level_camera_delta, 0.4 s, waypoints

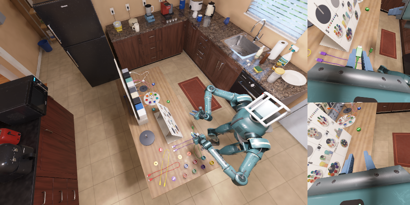R 310 1285 667, -52 61 60, 75 -1 66, 31. L 290 1303 430, -32 67 67, 90 0 44, 17. Base. Camera 1508, -7 84 53, 100 8 0

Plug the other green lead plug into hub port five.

R501542471494521496500 L493382384508467505483 B500500500
